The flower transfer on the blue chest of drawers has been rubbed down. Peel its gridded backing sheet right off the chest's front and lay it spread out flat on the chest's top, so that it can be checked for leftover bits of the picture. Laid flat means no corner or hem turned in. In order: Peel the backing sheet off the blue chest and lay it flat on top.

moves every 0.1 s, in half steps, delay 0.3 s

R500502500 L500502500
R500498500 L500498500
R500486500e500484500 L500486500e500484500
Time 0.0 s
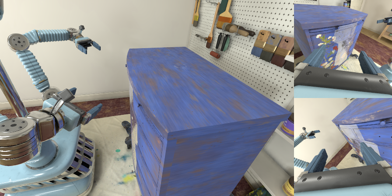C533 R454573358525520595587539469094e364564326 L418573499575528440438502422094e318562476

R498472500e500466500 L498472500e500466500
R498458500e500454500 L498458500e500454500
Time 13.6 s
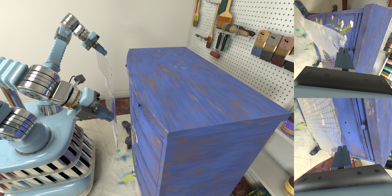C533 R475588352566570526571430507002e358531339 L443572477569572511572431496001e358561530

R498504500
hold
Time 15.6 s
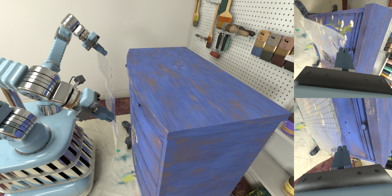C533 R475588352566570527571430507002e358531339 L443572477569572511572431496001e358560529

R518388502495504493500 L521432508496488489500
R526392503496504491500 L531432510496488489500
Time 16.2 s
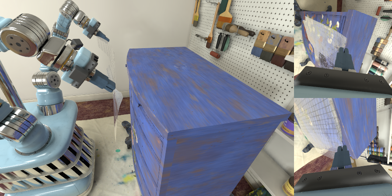C533 R481553353573566519566425507002e361530343 L451551479573566516565425510001e359550520

R606458523504502478500 L604458529504498478500e545484468
R609474524504502478500 L606472529504498478500
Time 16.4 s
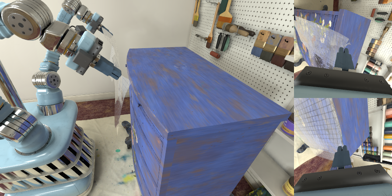C533 R488544354577562518562422506002e368529342 L458544481577562518561421511001e361547516

R613494525504504480500 L610492530506500481500
R613510525504506480500 L613508528505500483500
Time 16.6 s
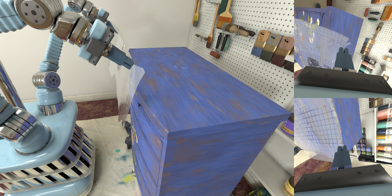C533 R499538357580556519557418505002e377530340 L469538484581556519555417510001e366545513

R611518526504506482500 L611518528505500483500
R609520526504506482500 L609522528505498483500
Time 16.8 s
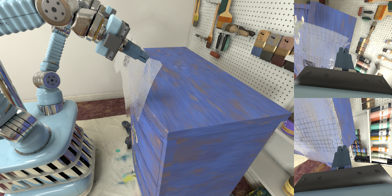C533 R510535359584551519551414503002e388532337 L480535487584550520550414509001e372546512

R607524523504506482500 L605524527504498482500e579540493
R608526523502506482500 L605526527504498482500
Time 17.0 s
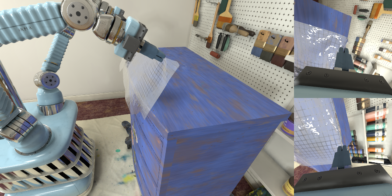C533 R522537362587546518546411501002e398535335 L492536489587546520545411508002e380549511

R601528524502508482500 L599530526505500483500
R597530523502508482500 L593530525505500483500
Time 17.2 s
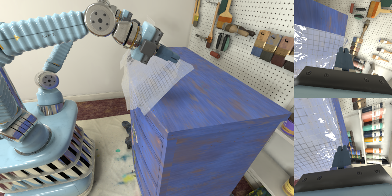C533 R533538365590541517542409499002e408539336 L503538492589541521540409506002e388553511

R593530523502508482500 L589530524504498482500
R593532523502508482500 L587532523504498482500
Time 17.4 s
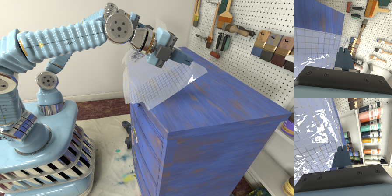C533 R544541367592536515536407498002e417543339 L513541494591536521535407506002e395557510

R587534521501508484500 L583536523505498485500
R578538520500506488500 L575538521504498489500
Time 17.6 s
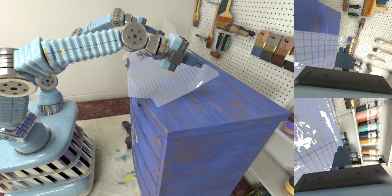C533 R554544369594530513531405496002e425548343 L523543497593530521530405504002e401561508

R560542514500506492500 L558544516
R543548511498504498500 L541548510
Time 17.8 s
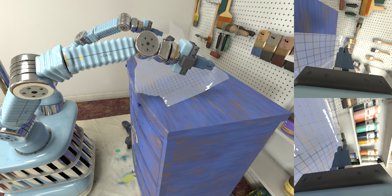C533 R564547372596525511526404494002e433553348 L532546499594525522525403503001e407566506

R522538504 L521540506500500500500
R510528502500502502500 L509530504500500502500
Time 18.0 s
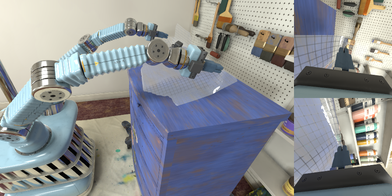C533 R571550374597522509522403493001e439559352 L540550501595522522522402502001e412570503

R502514500 L502516502
L500510502
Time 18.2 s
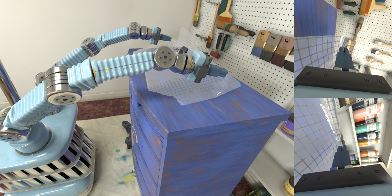C533 R575555375597522508522403494001e442562354 L543554502595521522521402502001e414572502

R496504499
hold
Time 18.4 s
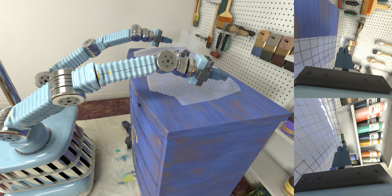C533 R576557375597523508523403493001e443563355 L544556502595522522522402502001e414573503

hold
hold
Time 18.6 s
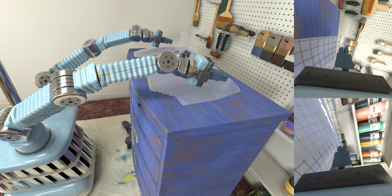C533 R576557375597523508523403493001e443563355 L544557502595522522522402502001e414573502

hold
hold
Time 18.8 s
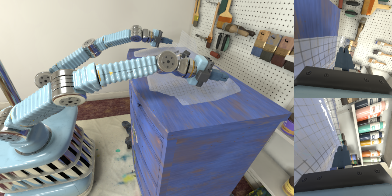C533 R576557375597523508523403493001e443563355 L544557502595522522522402502001e414573502

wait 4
R496504499500500500539 L498504502500500500538
hold
R496502499
R495502503
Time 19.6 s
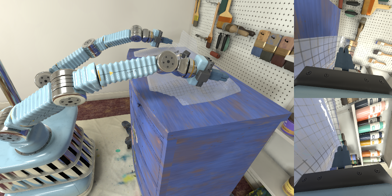C533 R576557375597523508523403493003e443563355 L544557502595522522522402502008e414573502

hold
hold
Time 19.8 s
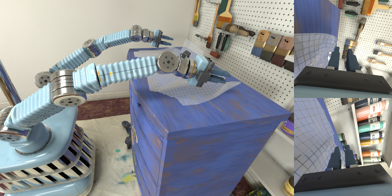C533 R576557374597523507523403493031e443564355 L544557502595522522522402502037e414573503

R496502501498500500540 L496502499500500500540
hold
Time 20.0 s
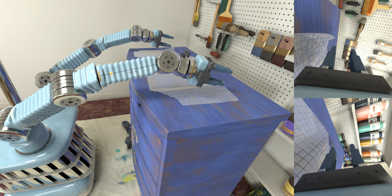C533 R576557375597523508523403493040e443564355 L544557502595522522522402502039e414573503

L496502499
hold
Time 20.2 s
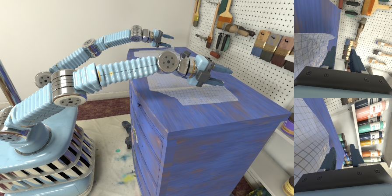C533 R577557375597523507523403494050e443564355 L544557502595522522522403502041e414573503

hold
hold
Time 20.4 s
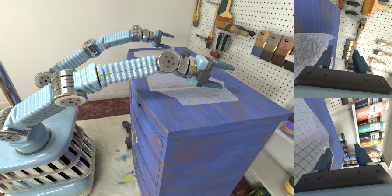C533 R577557375597523507523403494079e443564355 L544557502595522522522403502070e414573503

R494502501500500500514 L496502499500500500514
hold
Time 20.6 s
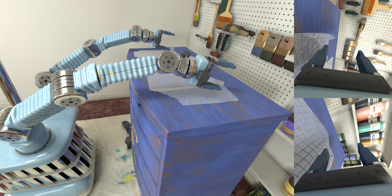C533 R577557375597523507523403494080e443564355 L544557502595522522522403502079e414573503

hold
hold
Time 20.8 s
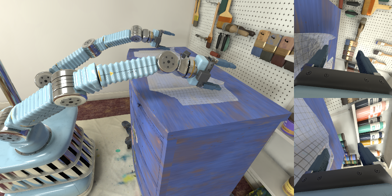C533 R576557375597523507523403494084e443564355 L544557502595522522522403502087e414573503

L493500496
L482502488
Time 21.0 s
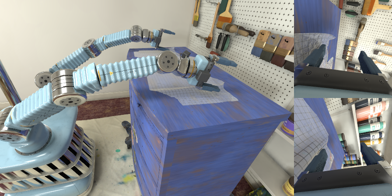C533 R576557375597523507523403494094e443563355 L544557502595522522522403502093e414573503

R492502498 L470502478500500502500
R484498497 L456502467
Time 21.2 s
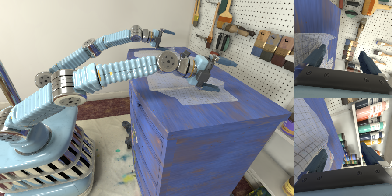C533 R576557375597523507523403494094e443563355 L544557502595522522522403502093e414573503

R471492492502498502500 L460502466
R454488487501496506500 L493504484
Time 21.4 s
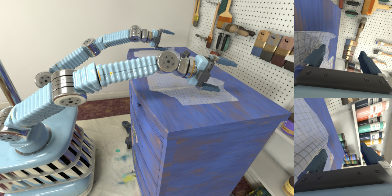C533 R576557375597523507523403494094e443563355 L541557500595523522523403503093e412571505

R443484480498496510500e456460457 L530506504500500498500
R435480477498496510500 L551504518501500496500
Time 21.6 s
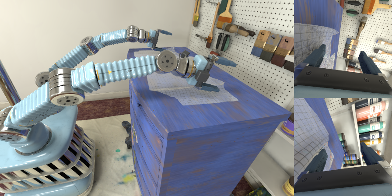C533 R574556374597523508524403494094e440560353 L537557496595523522523403503093e408569507

R433478477500496512500 L560504528501500494500
R431478476500496512500 L556502536
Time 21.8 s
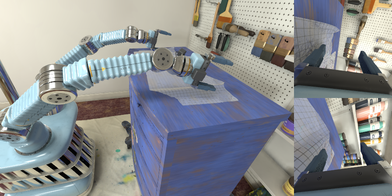C533 R569555372596526509527404495094e436556348 L540558496595523522523403503093e411570505

R429478476498496512500 L542504545501500496500
R426476471498494512500 L517504556
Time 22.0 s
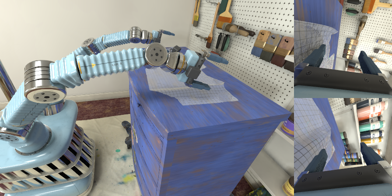C533 R562552369595530510531405495094e430551344 L546558499595521522521402502093e416574500

R424476471498494512500 L495502568501498496500
R425476467499494514500 L483502574
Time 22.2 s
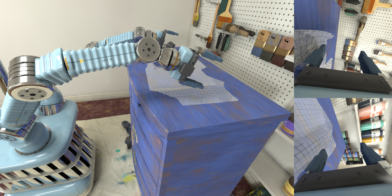C533 R555550367593534511534406496094e424547341 L551558503595520522520402502093e421577494

R423476468497496514500 L474498570502500500500
R423476466497496514500 L462488558499500504500
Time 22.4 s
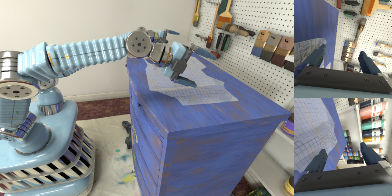C533 R547547364592538513538408498094e418544337 L552558510596520522520402502093e421578495

R423474466497494514500 L446476544499500506500
R423474464499494514500 L433466521498500510500
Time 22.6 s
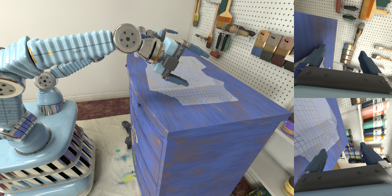C533 R540545360590542514543410499094e411541335 L550558517596520522520402502093e420578498

R423474466499494514500 L420460504497500514500
R422474464497494514500 L414458491497500514500
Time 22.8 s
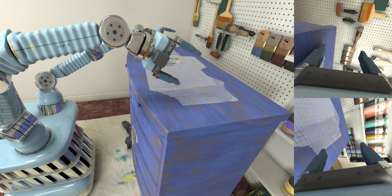C533 R532542357587546515547412501094e405538334 L545556522595522522522402502093e416576503

R425476467498494512500 L409464486497500516500e442456527
R432480470498496512500 L403468477495500515500e438456524
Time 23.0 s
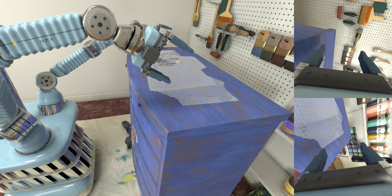C533 R524539353585550517551414502094e399536334 L537551523594526522526404503093e410572508

R446484475498496510500 L398472468495500517500e433454519
R461490482498498508500 L395476463496500518500
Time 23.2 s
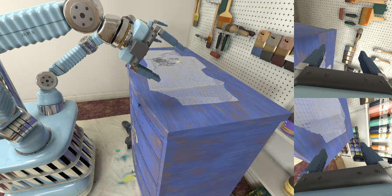C533 R517536350582554518554416504094e393534334 L528547522592531522531405504093e403567512

R476494489 L393476462496500518500
R489500496 L391476462495500517500
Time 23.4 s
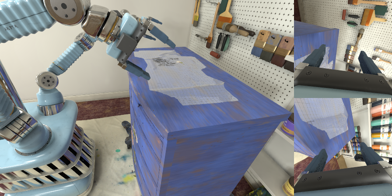C533 R511534347580557519557418505094e390533335 L518544519591537521536407506093e395563515

L391476462495500517500
L391476462495500517500
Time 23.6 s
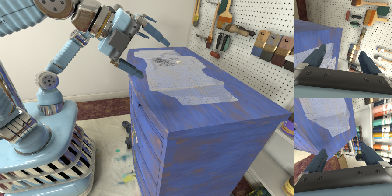C533 R508533346579559519559419505094e389533336 L507541515588542521542409507093e387558517

L395478463496500518500
L407480467497502516500e454472487
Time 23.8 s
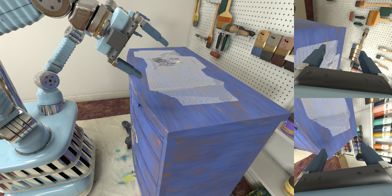C533 R508533346579559519559419505094e388533336 L496539511586548521547412508093e379553517

L422482472498502512500e465480489
L444488483496500509500
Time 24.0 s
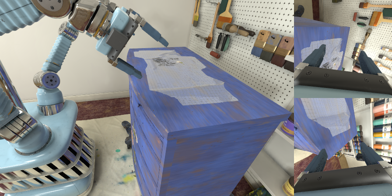C533 R508533346579559518559419505094e389533336 L486536508583553520552415509093e372549516

L465494489
L485498495
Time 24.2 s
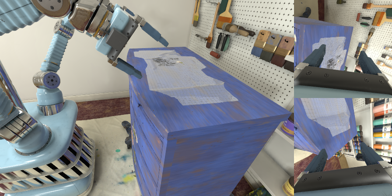C533 R508533346579559518559419505094e389533336 L477534505580556519556417509093e368548515

hold
hold
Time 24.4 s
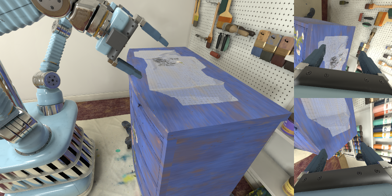C533 R508533346579559518559419505094e389533336 L474533503579558519557419510093e366547515

hold
hold
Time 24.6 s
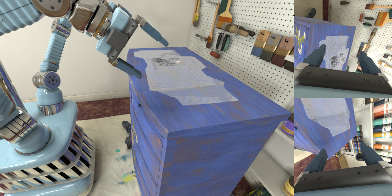C533 R508533346579559518559419505094e389533336 L473533503579559519558419511093e366547515

R496502499
R494502499 L496502501
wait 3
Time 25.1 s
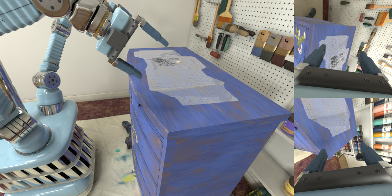C533 R508533346579559518559419505094e388533336 L473533503579559519558419511093e366547515

hold
hold
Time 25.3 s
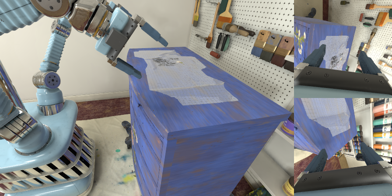C533 R508533346579559518559419505094e388533336 L473533503579559519558419511093e365547515

hold
hold
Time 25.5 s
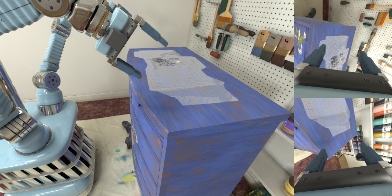C533 R508533346579559518559419505094e388533336 L473533503579559519558419511093e365547515

hold
hold
